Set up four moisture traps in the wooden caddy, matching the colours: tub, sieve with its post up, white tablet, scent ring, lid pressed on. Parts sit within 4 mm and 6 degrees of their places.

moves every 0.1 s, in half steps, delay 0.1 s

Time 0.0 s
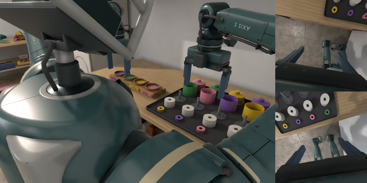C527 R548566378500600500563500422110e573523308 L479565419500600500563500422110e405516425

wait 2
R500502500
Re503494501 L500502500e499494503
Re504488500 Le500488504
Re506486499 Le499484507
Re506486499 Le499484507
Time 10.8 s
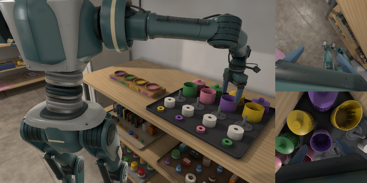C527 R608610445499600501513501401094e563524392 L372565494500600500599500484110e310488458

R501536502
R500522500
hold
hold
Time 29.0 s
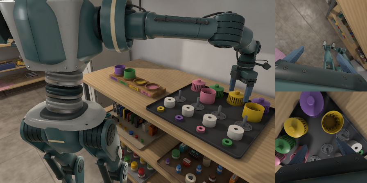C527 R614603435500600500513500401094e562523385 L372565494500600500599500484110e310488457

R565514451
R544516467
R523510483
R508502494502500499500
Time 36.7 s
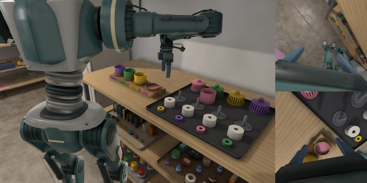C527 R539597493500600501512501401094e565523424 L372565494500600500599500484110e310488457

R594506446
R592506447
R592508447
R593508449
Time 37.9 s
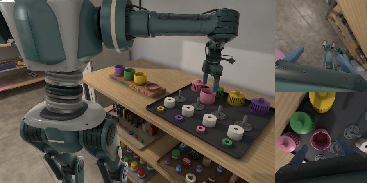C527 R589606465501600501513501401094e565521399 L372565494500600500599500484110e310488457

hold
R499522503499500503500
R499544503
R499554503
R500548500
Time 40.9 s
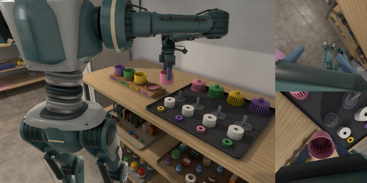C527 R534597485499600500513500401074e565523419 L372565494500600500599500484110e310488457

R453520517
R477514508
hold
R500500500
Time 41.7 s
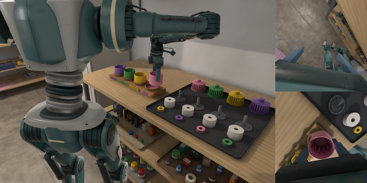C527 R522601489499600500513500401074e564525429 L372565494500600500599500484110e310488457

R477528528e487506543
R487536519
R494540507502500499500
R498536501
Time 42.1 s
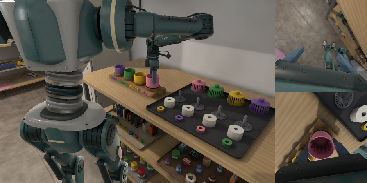C527 R518607494500600501512501401074e561527437 L372565494500600500599500484110e310488457

R500522500
hold
R500502500
hold
R500502500499500498510
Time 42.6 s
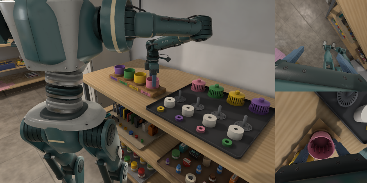C527 R518611494500600501512501401074e560528438 L372565494500600500599500484110e310488457

hold
R500502500500500500500
hold
R502496499500500500510
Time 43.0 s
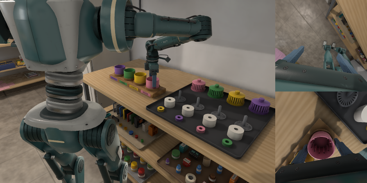C527 R518611494501600501512501401084e560529438 L372565494500600500599500484110e310488457

R500478500
R501454497
R513432490
R532426479
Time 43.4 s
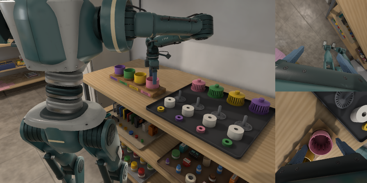C527 R518605494501600501513501401094e561527437 L372565494500600500599500484110e310488457

R556452459
R577486443500500500460
R588514436498500501460
R590528437498500501460
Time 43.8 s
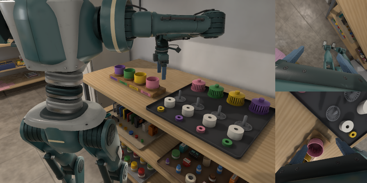C527 R532597485501600501512501401089e565523422 L372565494500600500599500484110e310488457

R585534440500500500460
R579536442500500500460
R561532455500500500467
R541528470
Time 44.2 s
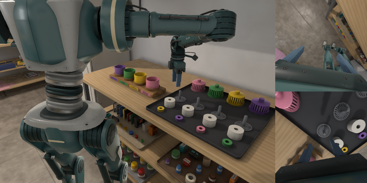C527 R549604472500600501513501401053e566522405 L372565494500600500599500484110e310488457

R520516486499500498500
hold
R500500500
hold
R500504500
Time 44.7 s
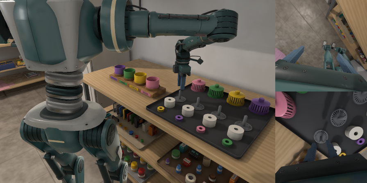C527 R553607470501600501512500401034e565522401 L372565494500600500599500484110e310488457

R500522500
R498542501499500503500
R498550501
R500548500501498502500
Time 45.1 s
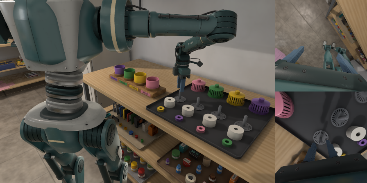C527 R553611470500600500512500401034e566522403 L372565494500600500599500484110e310488457

R500530500
hold
hold
R500498500500500500466
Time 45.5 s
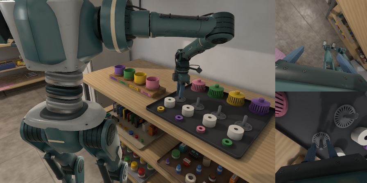C527 R553618470499600501513501401034e566524406 L372565494500600500599500484110e310488457

hold
hold
hold
hold
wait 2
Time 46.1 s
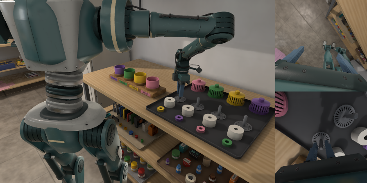C527 R553618470499600501513501401020e566524406 L372565494500600500599500484110e310488457

hold
R500498500
R500480500
R499456503
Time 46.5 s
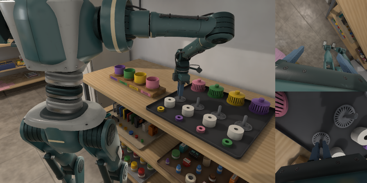C527 R553618470499600500513501401011e566524406 L372565494500600500599500484110e310488457

R489430509
R475416522
R457422541
R442440557
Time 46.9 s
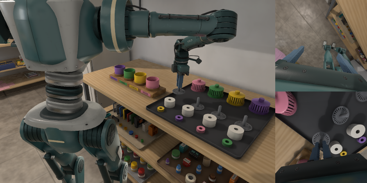C527 R551604472499600501513501401011e565522403 L372565494500600500599500484110e310488457

R431460566e503500575
R426474573e498498593
R422484575e491496601
R423488572e483502598
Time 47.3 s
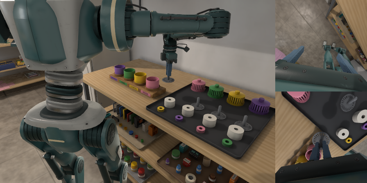C527 R536594486499600500513500401011e566522418 L372565494500600500599500484110e310488458

R422488575e476502598
R422490575e469500597
R423490577
R420488576
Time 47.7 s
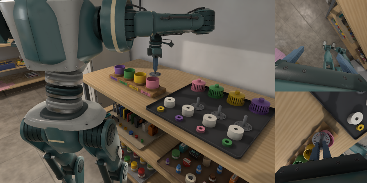C527 R519592501499600500513500401011e560522439 L372565494500600500599500484110e310488457

R421490573
R424490574
R422490575
R424488574
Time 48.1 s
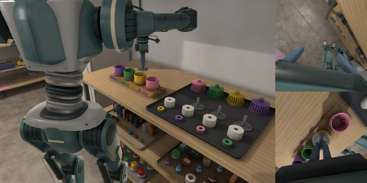C527 R502589517499600500513500401011e549522459 L372565494500600500599500484110e310488457

R422488575
R422488575
R422490575
R424494574
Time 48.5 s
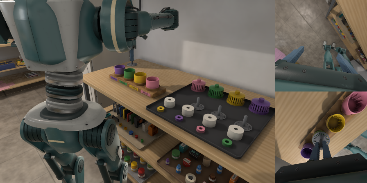C527 R485587533499600500513500401011e532523475 L372565494500600500599500484110e310488457

R423502572
R431514566
R452526548
R473534528
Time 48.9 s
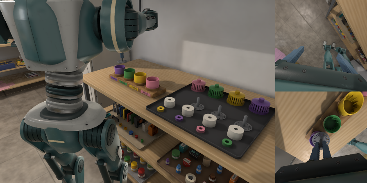C527 R469587548499600499513500401011e510525485 L372565494500600500599500484110e310488457

R492524512
R500510504
hold
hold
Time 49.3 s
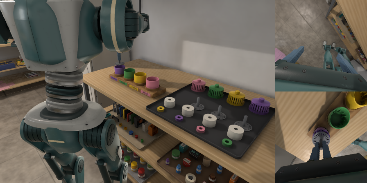C527 R465592552499600500514500401011e502527487 L372565494500600500599500484110e310488457

R501514497
R501528497
R500534500500502500500
R500532500
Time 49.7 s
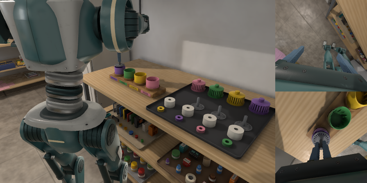C527 R465595551499600500513500401011e502529486 L372565494500600500599500484110e310488457

R500534500502500499500
R500530500
R500518500
hold
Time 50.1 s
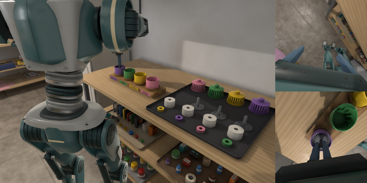C527 R465602552499600501513501401011e501533486 L372565494500600500599500484110e310488457

hold
R500500500
hold
hold
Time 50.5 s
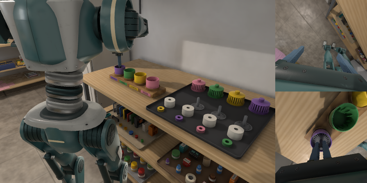C527 R465602552499600501513501401011e501533486 L372565494500600500599500484110e310488457

hold
R500500500500500500510
R500500500500500500509
hold
hold
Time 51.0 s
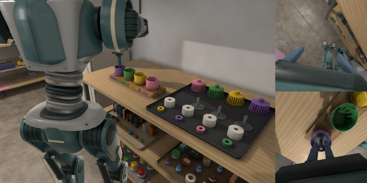C527 R465602552499600501513501401020e501533486 L372565494500600500599500484110e310488457

R500492500500500500510
R500474500
R505454496
R519436483
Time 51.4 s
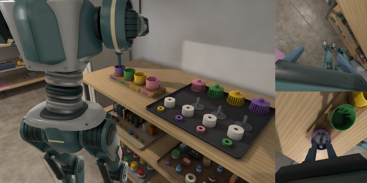C527 R465599551499600501513501401030e502531486 L372565494500600500599500484110e310488457

R539436465
R560458442
R572486430498500501504
R576504426
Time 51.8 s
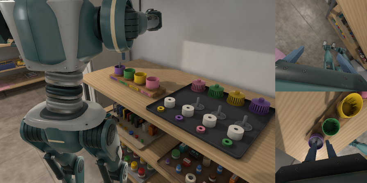C527 R475588542500600502513502401030e517525483 L372565494500600500599500484110e310488457

R577510423
R579514423
R579514423
R577514423
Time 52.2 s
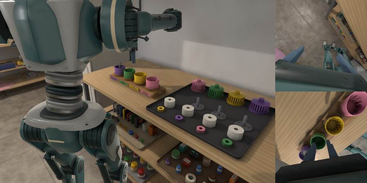C527 R492590526499600501513501401034e538524470 L372565494500600500599500484110e310488457

R577514423
R577512423
R578512425
R578512425
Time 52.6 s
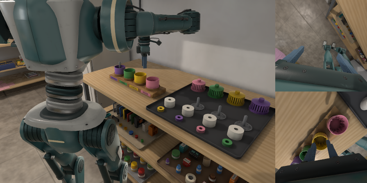C527 R508592510499600501513501401034e553524453 L372565494500600500599500484110e310488457

R577512423
R575512424
R577512423
R578512425
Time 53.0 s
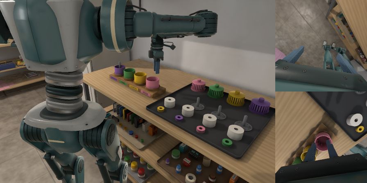C527 R525595494499600501513501401034e563524433 L372565494500600500599500484110e310488457

R576512426
R576512426
R577510423
R575510424
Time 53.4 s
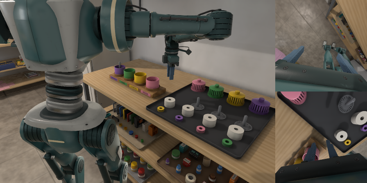C527 R542597478499600501513501401034e566523411 L372565494500600500599500484110e310488457

R576512426
R578512425e484490422
R574514425e482494427 Le497504499
R573520428e483494438
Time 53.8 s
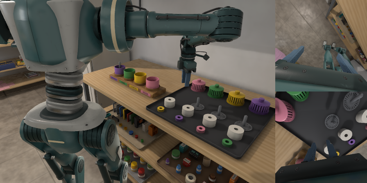C527 R559600462499600501513501401034e564520392 L372565494500600500599500484110e310489457

R565526435e485494456
R546530455
R526526475
R512514488
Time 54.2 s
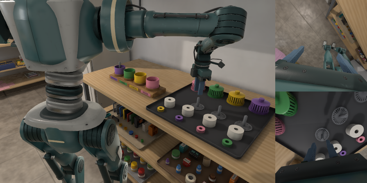C527 R571606450499600501513501401034e561519382 L372565494500600500599500484110e310489457

R503504497
hold
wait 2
R499522503
R499542503
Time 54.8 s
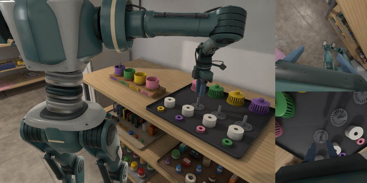C527 R572607450500600501513501401034e561519382 L372565494500600500599500484110e310489457

R500552500
R500548500
R500530500
R500510500
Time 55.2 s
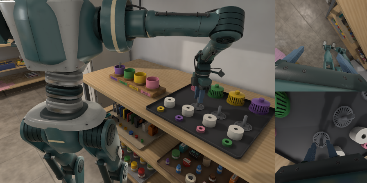C527 R572617450499600501513501401034e562519388 L372565494500600500599500484110e310489457

hold
R500500500500500500466
R500500500
hold
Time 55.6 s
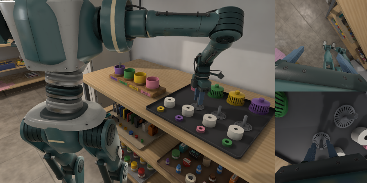C527 R572618450499600501513501401030e563520388 L372565494500600500599500484110e310489457

hold
hold
hold
R500496500
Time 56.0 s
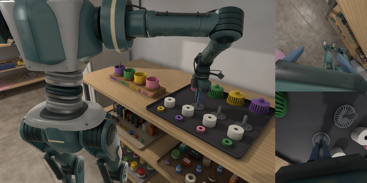C527 R572618450499600501513501401011e563520388 L372565494500600500599500484110e310489457

R500478500
R497456503
R488432512
R477418521e493502475
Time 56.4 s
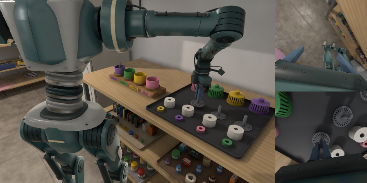C527 R571611450500600501513501401011e562519386 L372565494500600500599500484110e310489457

R458424539
R442440557
R430464569
R426480573
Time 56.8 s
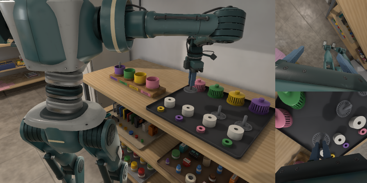C527 R561597460500600501513501401011e562519386 L372565494500600500599500484110e310489457

R423490572
R422494575
R422496575
R422494575
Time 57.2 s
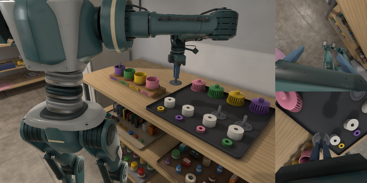C527 R545594475500600501513501401011e565521402 L372565494500600500599500484110e310489458

R422494575
R422494575e491502601
R424494574e484498600
R424494574
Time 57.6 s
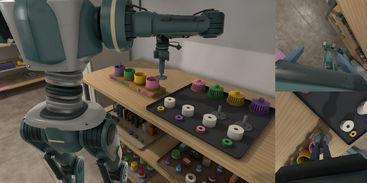C527 R527593491499600500513500401011e565523424 L372564494500600500599500484110e310488458

R423494572
R423494572
R422494575
R424494574
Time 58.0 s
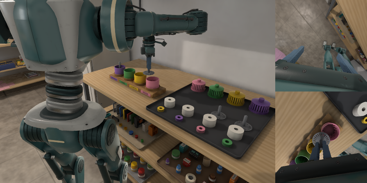C527 R511592506499600500513500401011e558524445 L372565494500600500599500484110e310488458

R422494575
R424494574e435500580
R423496572e432498573
R428500568e430498564
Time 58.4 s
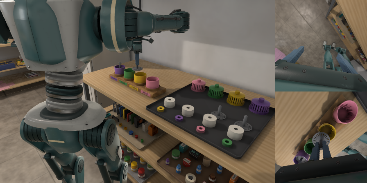C527 R494591522499600500513500401011e545525464 L372565494500600500599500484110e310488458

R443506554e441504549
R462510537
R480508518
hold
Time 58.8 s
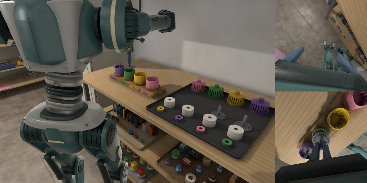C527 R483592532499600500513500401011e532525475 L372565494500600500599500484110e310489457

hold
hold
R504514500
R504530500
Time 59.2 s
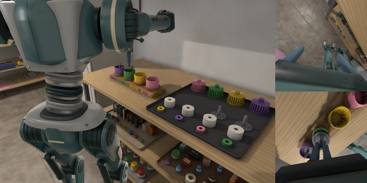C527 R482592533499600501513501401011e531526475 L372565494500600500599500484110e310489457

R504536500
R502534499502500499500
R500532500
R500530500
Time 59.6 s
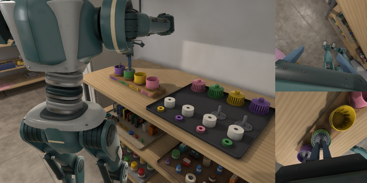C527 R483600533499600501513501401011e531529475 L372565494500600500599500484110e310489457

R500518500
R500506500
hold
hold
R500500500
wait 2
